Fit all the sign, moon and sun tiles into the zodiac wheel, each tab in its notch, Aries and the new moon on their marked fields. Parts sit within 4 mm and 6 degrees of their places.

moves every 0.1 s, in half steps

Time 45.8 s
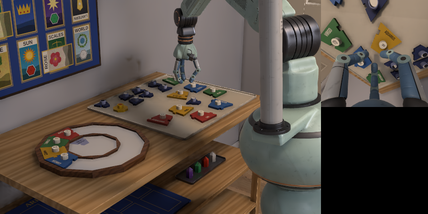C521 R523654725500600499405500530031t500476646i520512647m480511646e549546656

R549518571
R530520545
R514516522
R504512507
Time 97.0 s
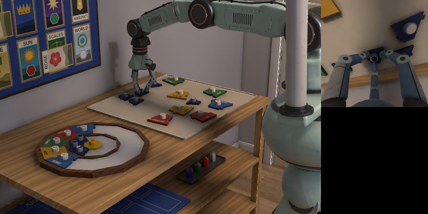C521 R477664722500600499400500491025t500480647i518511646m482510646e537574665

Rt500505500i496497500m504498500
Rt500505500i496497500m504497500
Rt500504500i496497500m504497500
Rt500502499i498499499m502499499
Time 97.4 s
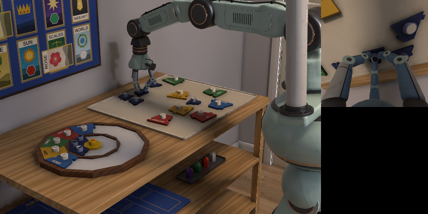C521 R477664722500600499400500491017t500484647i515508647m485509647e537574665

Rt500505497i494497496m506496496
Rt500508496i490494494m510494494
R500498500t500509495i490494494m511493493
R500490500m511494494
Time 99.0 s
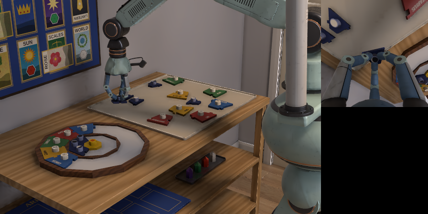C521 R458651666500600500475500403014t500486645i513508645m487508645e526542639

R458500380500424500500t500511495i487492493m514491492
R459500382500426500500
R459500382499426498500
R458502380499422498500t500510495i488493493m513492493
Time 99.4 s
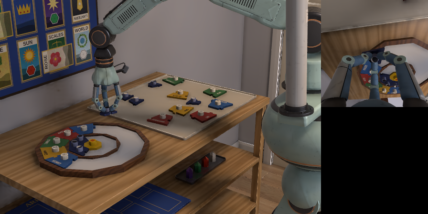C521 R450651640501600500532500405014t500485646i513507645m486508646e521541625

R460504383498426501500t500511494i487492492m514491492
R465510390498432501500
R468516407498440501500
R476522435498458501500
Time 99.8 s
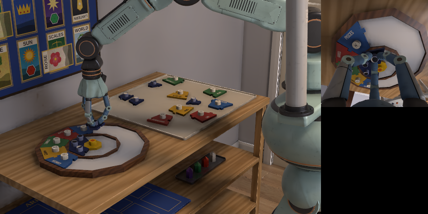C521 R442654617500600499573499432014t500485646i513507645m486508646e517545612

R487524464500476500500
R494520487t500507497i492495496m510494495
R498514497498498501500
R500508500
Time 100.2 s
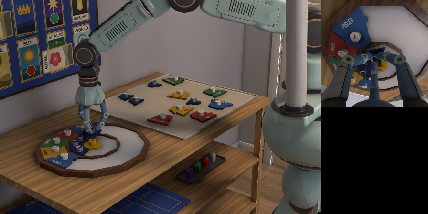C521 R441658614500600499578499437015t500485646i513507646m486508646e515550610

hold
hold
hold
R501504502501496502500
R501508502501494502500
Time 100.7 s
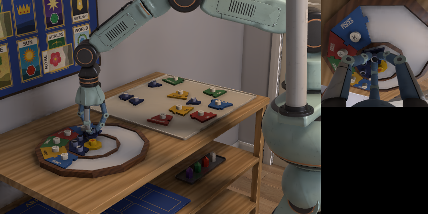C521 R441659615500600499578500438015t500485646i513507646m486508646e515550610

R501512502501496502500
R500514500
R500512500
R500508500
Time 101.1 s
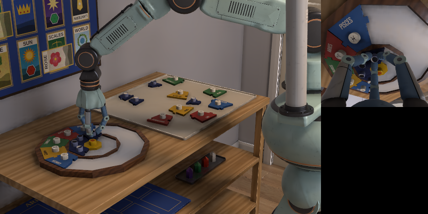C521 R441661615499600500579501439015t500485646i513507646m486508646e515551610

R500504500
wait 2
Rt500506497i494496497m507495496
Rt500502499i498499499m503498499
Rt500499500i501501500m499501500
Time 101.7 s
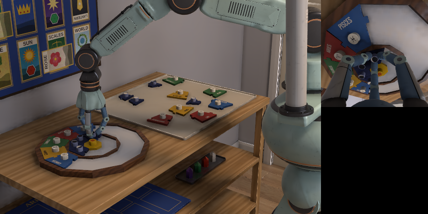C521 R441662615499600500579501439015t500484646i514508646m486508646e515551610

Rt500497500i503502500m497502500
Rt500495500i504502500m496502500
hold
Rt500497500i503502500
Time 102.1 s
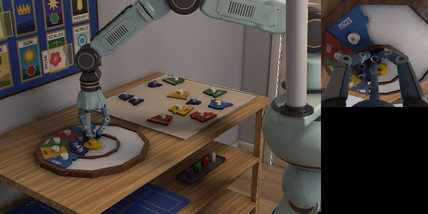C521 R441662615499600500579501439024t500480646i517510646m482510646e515551610

Rt500498500m498501500
hold
R500494500i501501501
R501488502
R503480505
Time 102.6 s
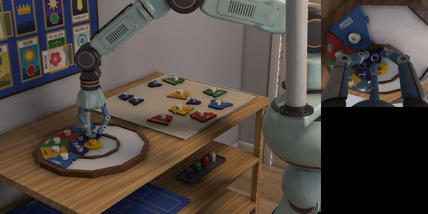C521 R441660615499600500579501439029t500478646i520511646m481511646e515550610

R508474516500502500500t500499500
R516472544500506500500
R528476575503508501500
R538486599503512501500
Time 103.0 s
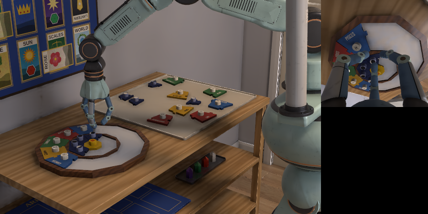C521 R445655624499600501577501436030t500477646i520512647m480511646e518544615

R544494616504514502500
R546498622504514502500
R547500621504516500500
R546500622504516500500
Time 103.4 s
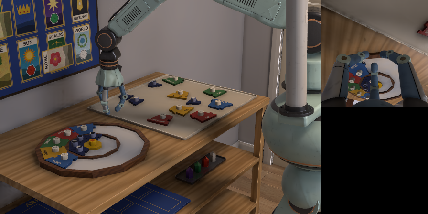C521 R454654650497600503569504428030t500477646i520512647m480511646e523539628

R547500624506514501500
R546500620506514501500
R547500621504516502500
R546500622504516502500
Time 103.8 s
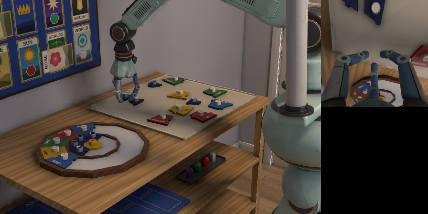C521 R464654677497600506560507421030t500477646i520512647m480511646e529539641

R547500621506514501500
R547500621506514501500
R547500624505516504500
R547500621505516504500
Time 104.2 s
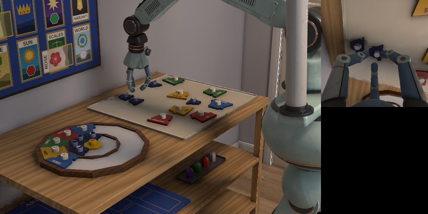C521 R474654704495599509551510414030t500477646i520512647m480511646e535544654

R547500621504514502500
R545502618504514502500
R545502621507516503500
R542506613507514503500
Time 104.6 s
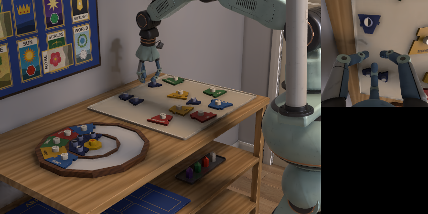C521 R484654731495599513541514410030t500477646i520512647m480511646e542554666

R538512599504512502500
R525518567503508501500
R514518538503504501500
R505514516
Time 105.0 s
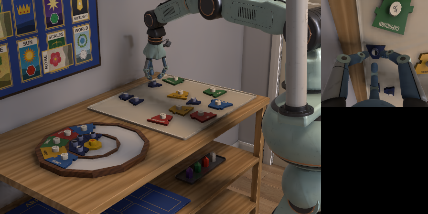C521 R490658746495599514535515407030t500477646i520512647m480511646e546570672

R500510504
hold
hold
R500502500
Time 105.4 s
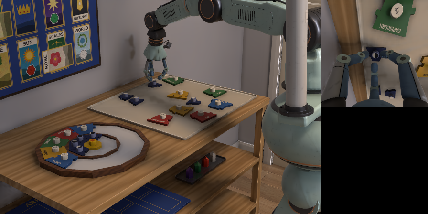C521 R490659747494599515535516408030t500477646i520512647m480511646e546571673

hold
R500500500
hold
R500502500
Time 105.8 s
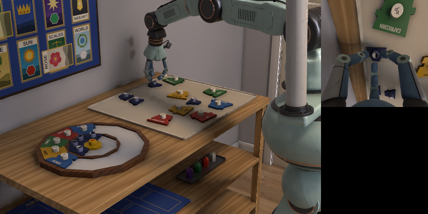C521 R490659747494599515535516408030t500477646i520512647m480511646e546571673

R500508500
R500516500
R500522500
R505518490494500499500
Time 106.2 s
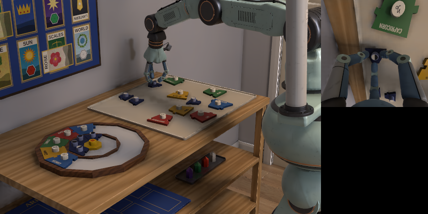C521 R490662747494599515535516408030t500477646i520512647m480511646e546574673

R511508469486500497500
R514498458482500494500
R515496460484500493500
R512496467487500494500
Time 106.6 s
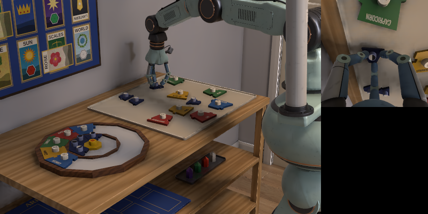C521 R493663739498600504535505406030t500477646i520512647m480511646e546571672

R509498476489500497500
R504502488492500498500
R500506504
R497508511
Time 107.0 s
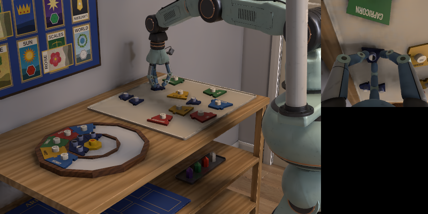C521 R494663736500600499535499406030t500477646i520512647m480511646e546572673

hold
hold
hold
Rt500510501i496497500m508496501
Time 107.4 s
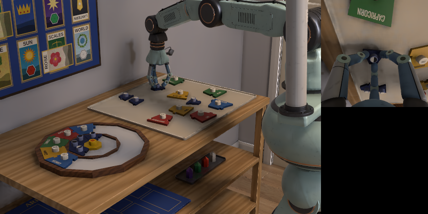C521 R494664737500600499535499406030t500477646i520512647m480511646e546575673

hold
Rt500505500i495497500m504498500
Rt500503499i495497500m503498499
Rt500504498i496498498m505497497
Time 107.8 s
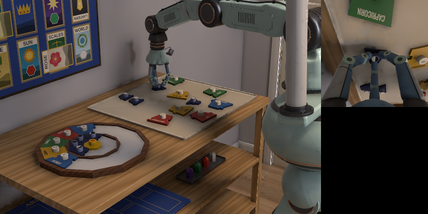C521 R494664737500600499535499406017t500485647i516509647m486508647e546575673

Rt500509496i492496495m511494495
Rt500510496i490495494m512493494
hold
R500496500t500509496i489494495m512493494
